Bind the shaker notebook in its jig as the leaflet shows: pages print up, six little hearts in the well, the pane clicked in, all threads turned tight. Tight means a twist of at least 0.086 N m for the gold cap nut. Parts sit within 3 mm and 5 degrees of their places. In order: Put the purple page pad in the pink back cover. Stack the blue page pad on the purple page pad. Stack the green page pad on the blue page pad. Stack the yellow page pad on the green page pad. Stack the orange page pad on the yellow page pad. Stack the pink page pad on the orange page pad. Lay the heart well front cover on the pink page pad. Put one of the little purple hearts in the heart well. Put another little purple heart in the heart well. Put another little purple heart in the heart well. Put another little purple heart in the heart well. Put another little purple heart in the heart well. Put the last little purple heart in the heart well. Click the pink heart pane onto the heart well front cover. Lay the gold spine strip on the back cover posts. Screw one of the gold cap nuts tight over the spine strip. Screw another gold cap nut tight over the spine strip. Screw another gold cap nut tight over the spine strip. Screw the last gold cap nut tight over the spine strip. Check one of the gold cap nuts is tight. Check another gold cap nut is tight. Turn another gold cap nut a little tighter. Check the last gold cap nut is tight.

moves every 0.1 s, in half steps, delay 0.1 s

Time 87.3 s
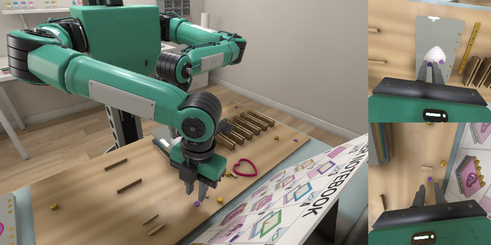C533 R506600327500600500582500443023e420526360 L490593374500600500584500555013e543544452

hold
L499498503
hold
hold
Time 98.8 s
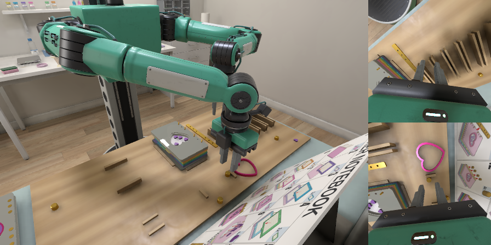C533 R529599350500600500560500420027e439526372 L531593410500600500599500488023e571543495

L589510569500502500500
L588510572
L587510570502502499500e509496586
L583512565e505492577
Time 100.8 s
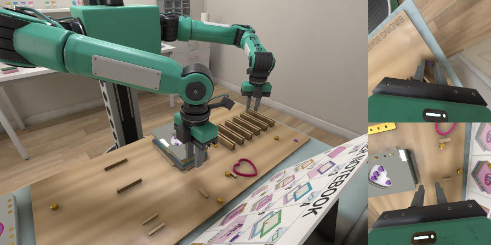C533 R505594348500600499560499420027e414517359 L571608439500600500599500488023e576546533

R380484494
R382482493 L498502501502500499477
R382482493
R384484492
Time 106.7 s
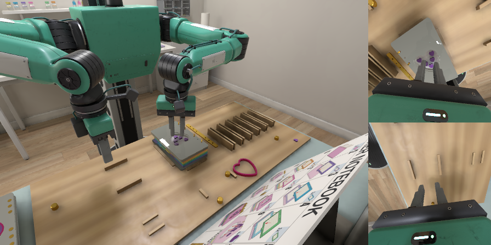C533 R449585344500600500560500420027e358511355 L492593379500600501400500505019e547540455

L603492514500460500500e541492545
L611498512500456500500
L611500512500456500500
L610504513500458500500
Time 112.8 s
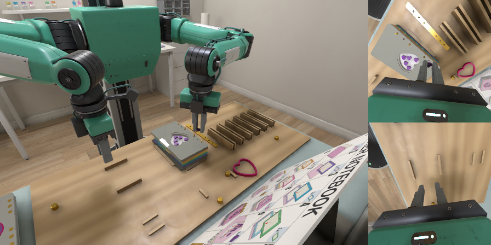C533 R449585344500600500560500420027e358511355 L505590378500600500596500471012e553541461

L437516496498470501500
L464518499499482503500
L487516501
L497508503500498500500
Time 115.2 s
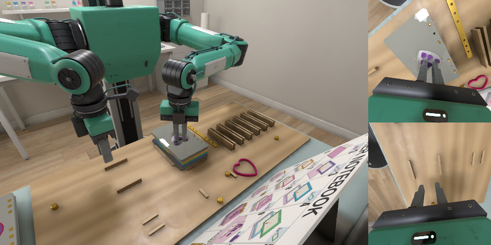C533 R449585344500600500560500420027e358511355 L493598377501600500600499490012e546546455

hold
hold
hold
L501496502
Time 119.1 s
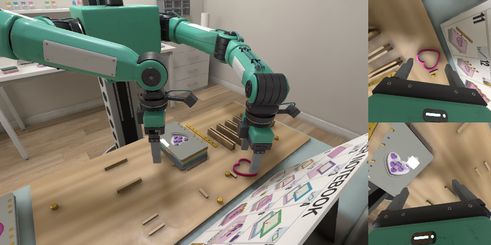C533 R480590359499600501506501400110e391508355 L543598354500600500499500400080e540541449

R537512523501512497500e545512506
R521506512501506497500
R509504505500502500500
hold
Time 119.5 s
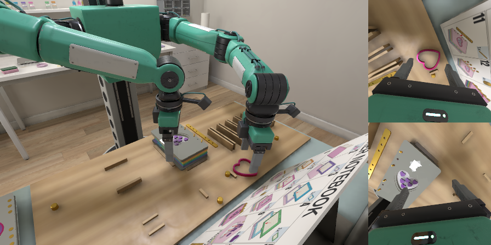C533 R490593364500600501495501400110e400509356 L543598354500600500499500400080e540541449

R499498503
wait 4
R496498502
hold
hold
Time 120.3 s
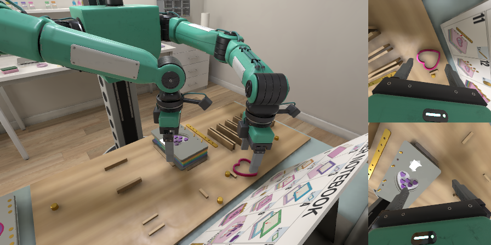C533 R490593364499600501496501400110e401509356 L543598354500600500499500400080e540541449

hold
R501504502
R501512502
R501518502
R501520502
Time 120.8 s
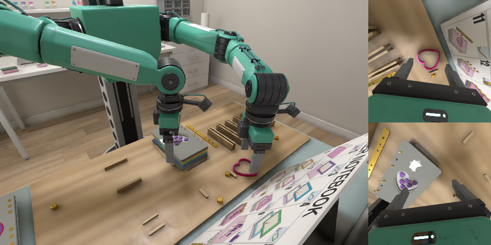C533 R490595364499600501495501400110e401510356 L543598354500600500499500400080e540541449

R501516502
R499510503
R499506503
R499504503
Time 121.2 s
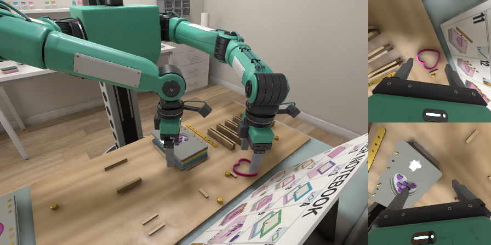C533 R490599364499600501495501400110e402512356 L543598354500600500499500400080e540541449

hold
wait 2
R500500504
R500500504500498500500
R501500506500496500500
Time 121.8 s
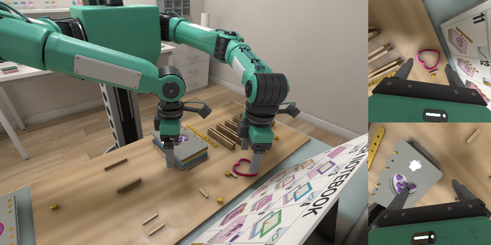C533 R490599364500600501495501400110e402513356 L543598354500600500499500400080e540541449

hold
R500500504498498501500
hold
R499498503
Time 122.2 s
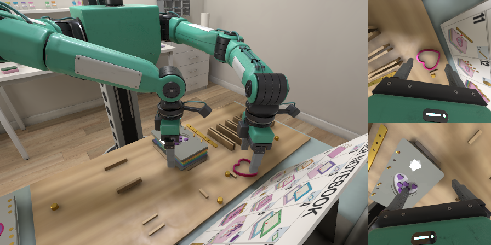C533 R490599365500600501498501400110e402513356 L543598354500600500499500400080e540541449

R499490503
R499478503
R501472502
R500474500
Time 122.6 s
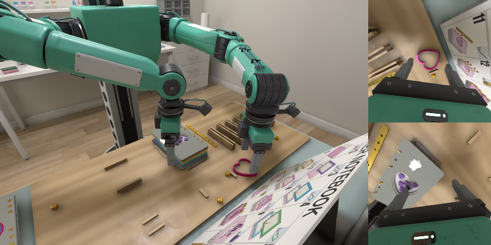C533 R490597365499600501498501400110e402512356 L543598354500600500499500400080e540541449

R498484501
hold
hold
hold
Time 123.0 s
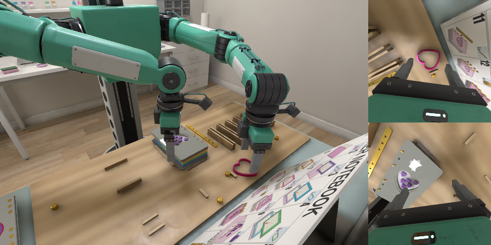C533 R490594365499600501498501400110e401510356 L543598354500600500499500400080e540541449

R493492499500494500500 L500504504500502500500
R481488491500484500500 L499512507500504500500
R459490479500464500500 L499520507500504500500
R438494465500442500460e440504488 L499526507502504499500
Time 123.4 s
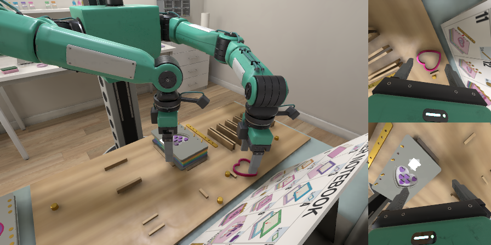C533 R487593363499600501507501400110e399510355 L543600355499600500497500400080e540542449

R418500456500428500460 L498528505
R409506452498420501460 L497524503
R407508451498416501460 L499516503
R407506451500416500460 L500508504
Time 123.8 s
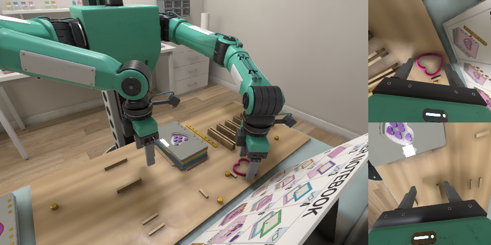C533 R472593354500600500553500415069e381512353 L543606355500600501495501400080e539545449

R407506451501414502479e413518503 L500502504
R407506452499416503500e422514507 L499498503498500501460
R408506450498416501500e424516511 L499496503498500501460
R407508451500416500500e425518515 L500498504500500500460
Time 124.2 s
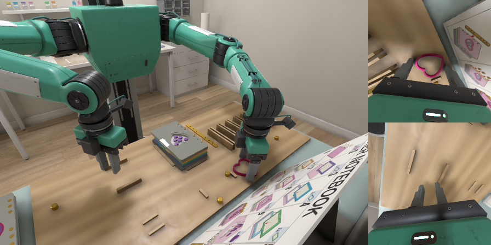C533 R448595341500600500596500472027e361516353 L543607355500600500495500400070e539546449

R407508451501416502500 L502498504499500498490
R409506452499418503500 L500496504499500498490
R418506456498424501500 L500484504500496500490
R430510464500434500500 L495470504500488500500
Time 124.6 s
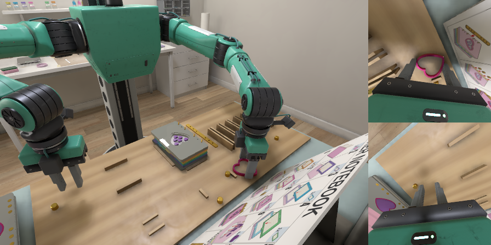C533 R428597329500600500594500534027e343520358 L542607355500600500496500400067e540546450

R454510477499456503500 L485454509500468500500
R477506489499476503500 L474446514500446500500e511476510
R492500497 L466448518500428500500e512472508
Re504500498 L459452521501414502500
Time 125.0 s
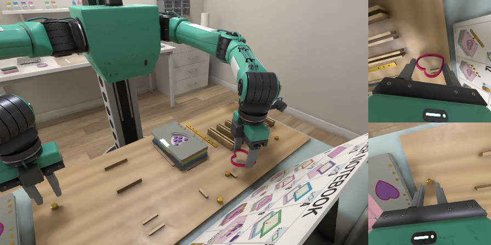C533 R420599324500600500580500560027e335523360 L538597357501600500527500404067e542542451

R499498503 L453460522501408502500
L451464523500408500500
L448480526500408500500
L444488526501408502500
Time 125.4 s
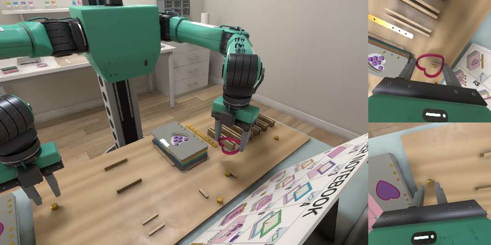C533 R419600324500600500580500560027e335523361 L528589362500600500583499444067e546538454

L442494527501408502500e502510504
L442496527500408500500e501508502
L440498528500408500500e501504502
L440498528501408502500
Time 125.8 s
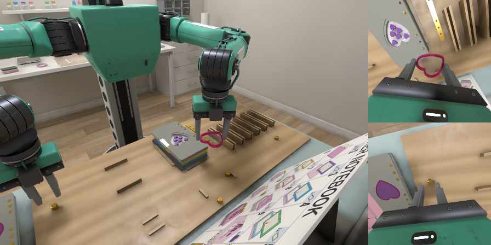C533 R419600324500600500580500560027e335523361 L516588367500600500600500502067e548540456

L442496527501408502500
L443498529500408500500
L440498528500408500500
L442500527501410502500e489508490
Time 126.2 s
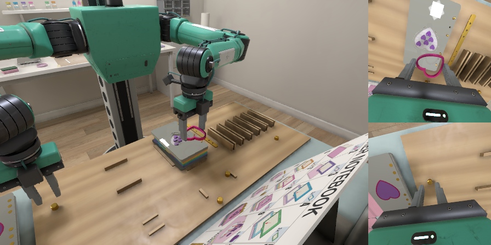C533 R419600324500600500580500560027e335523361 L503588372500600500574500567067e547542456

L454508524501424502500
L465514519500444500500
L479518512500468500500
L492516506500488500500
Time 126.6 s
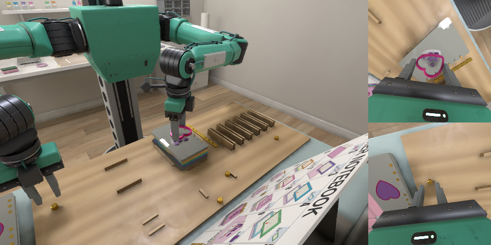C533 R419600324500600500580500560027e335523361 L492590377500600500526500597067e546544455

L497508503498496501500
hold
L501498502500500500500
L501498502
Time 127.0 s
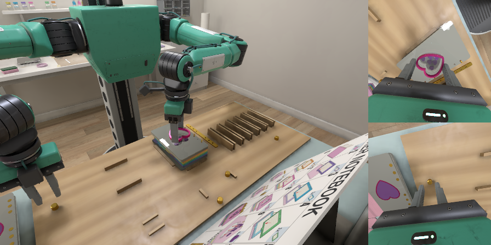C533 R419600324500600500580500560027e335523361 L491593378500600500520500598067e546546455

hold
L499500503
L500506504
L500512504
L502518504
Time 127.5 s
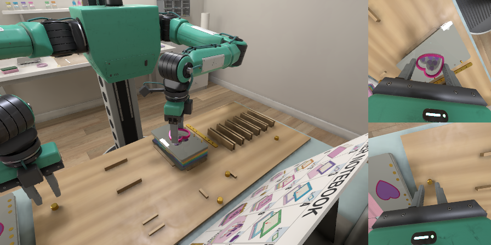C533 R419600324500600500580500560027e335523361 L491594378500600500520500598067e545547455

L502520504
L499520503502500499500
L499518503
L499524503
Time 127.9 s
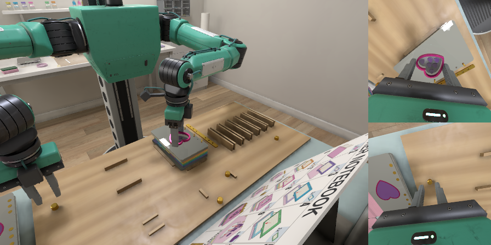C533 R419599325500600500580500560027e335523361 L491597378500600500520500598067e545549455

L502526504
L502528504
hold
hold
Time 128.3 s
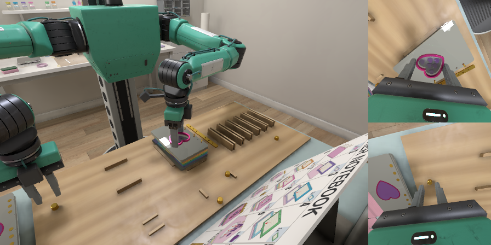C533 R419599325500600500580500560027e335523360 L491598378501600500520500598068e545549455

L502522504
L502518504
L502508504
L502500504
L502496504
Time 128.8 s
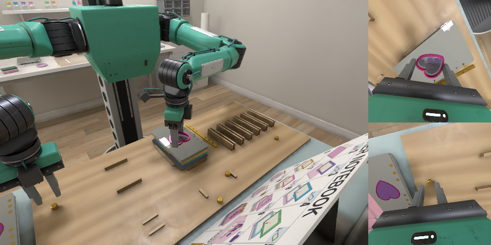C533 R419600324500600500580500560027e335523360 L491598378500600500520499598067e545549455

L501492502
hold
L499494503
hold
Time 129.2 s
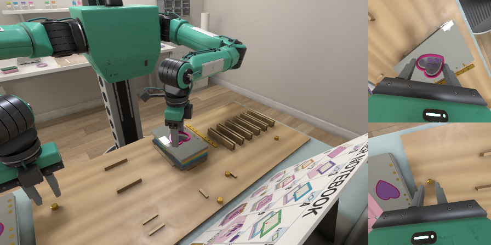C533 R419600324500600500580500560027e335523361 L491597378500600501520499598067e545549455

hold
hold
L500500504
hold
L501500502498500501513
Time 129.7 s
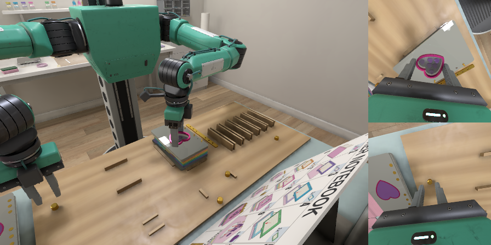C533 R419600324500600500580500560027e335523361 L491597378500600501520499598067e545549455

L501500502
hold
hold
L499496503
L500484504500502500500e497488495
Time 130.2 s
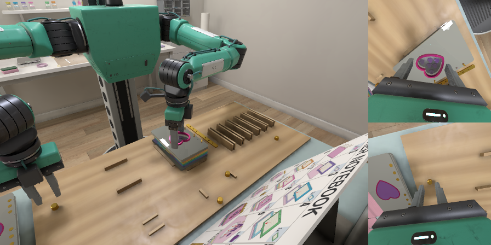C533 R419600324500600500580500560027e335523361 L491597378500600500520500598080e545549455

L503472507500506500500e504478500
L515462524500518500500
L529460544500536500500
L545472565498556501500
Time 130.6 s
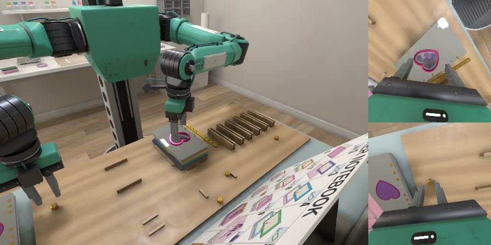C533 R419600324500600500580500560027e335523361 L492592380500600501527499596080e547545456

L554488583500570500460
L553506581500568500460
L543518568500556500460
L526532543500536500467
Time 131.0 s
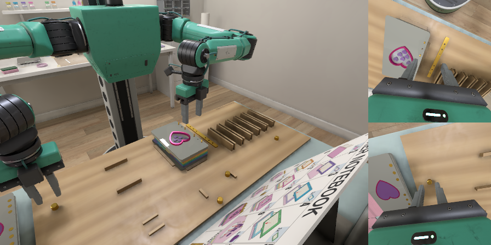C533 R419599325500600500580500560027e335523361 L504590397500600499572501570049e560544471

L513540523502518499500
L504534509502506499500
L502522504
L501510502500500500500
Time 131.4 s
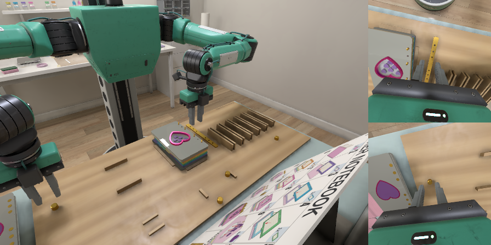C533 R419600324500600500580500560027e335523361 L507597401500600500580500560026e563548477

hold
hold
L501504506e500498500
L502512508e501500502
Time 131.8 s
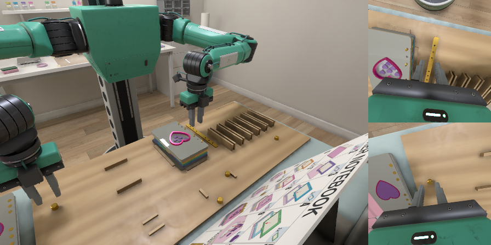C533 R419600324500600500580500560027e335523361 L507598401500600500580500560026e563549477

L502524510500502500500
L504534509
L503534507
L503530505
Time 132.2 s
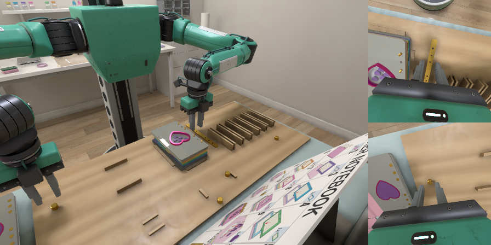C533 R419600324500600500580500560027e335523361 L508605403500600500581500559026e563551479

L500520504
L502510504
hold
hold
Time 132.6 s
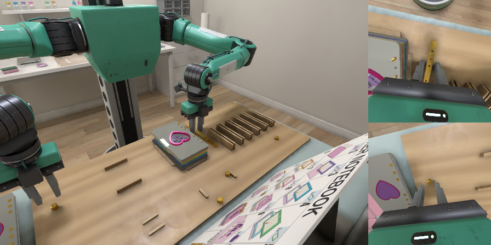C533 R419600324500600500580500560027e335523361 L508609403500600500581500559026e563554480

L499498503500500500474
hold
hold
hold
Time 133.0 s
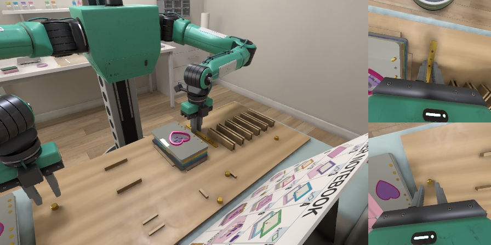C533 R419600324500600500580500560027e335523361 L508609403500600500581500559013e563554480

L501498502
hold
L501496502
L499484503
L499466503
L497440499
L493422494
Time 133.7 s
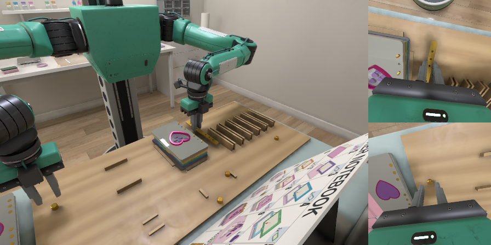C533 R419600324500600500580500560027e335523361 L508604403500600500581500559013e563552479

L477430478e486462465
L457452460
L446480450
L449500451
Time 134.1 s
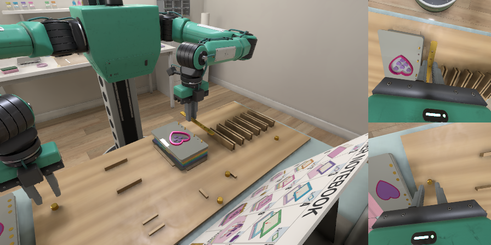C533 R419600324500600500580500560027e335523361 L501591396500600501581500559013e560545472

L465508468
L483508486
L494504496
hold
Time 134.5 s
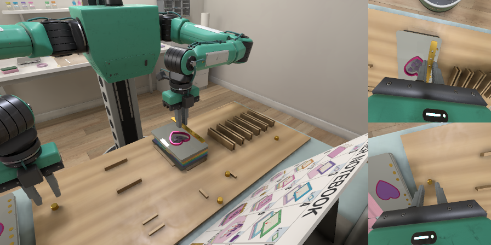C533 R419600324500600500580500560027e335523360 L494593390500600500581500559013e553545463

hold
L503500507
L507500510498498501500
L510502513
L511504515
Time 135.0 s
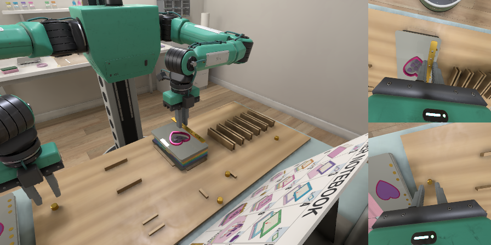C533 R419600324500600500580500560027e335523361 L495593390500600500581500559013e554546464

L508504512
L505504506
hold
hold
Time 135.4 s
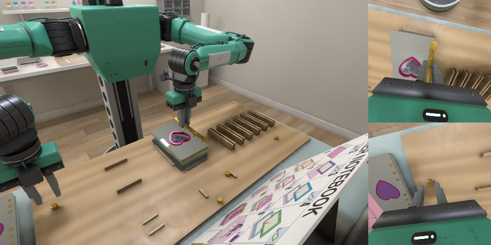C533 R419600324500600500580500560027e335523361 L497594392500600499580500559013e556547466

hold
L499500503
L500504500502498499500
L500510500
L500512500
